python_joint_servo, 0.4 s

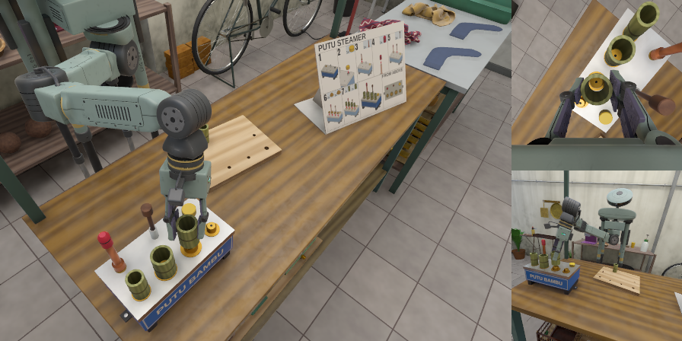R joints 58 106 -80 76 -95 98 71, 821 -245 199, 19 -25 -95, -81 -59 0, 42. Torso joints 619. Base. Camera 1125 -448 781, -39 54 -75, 76 65 7
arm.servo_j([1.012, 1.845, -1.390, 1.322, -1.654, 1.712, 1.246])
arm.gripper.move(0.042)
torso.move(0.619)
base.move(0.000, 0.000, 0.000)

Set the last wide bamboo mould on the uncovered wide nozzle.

arm.servo_j([1.012, 1.841, -1.394, 1.326, -1.659, 1.705, 1.248])
arm.gripper.move(0.037)
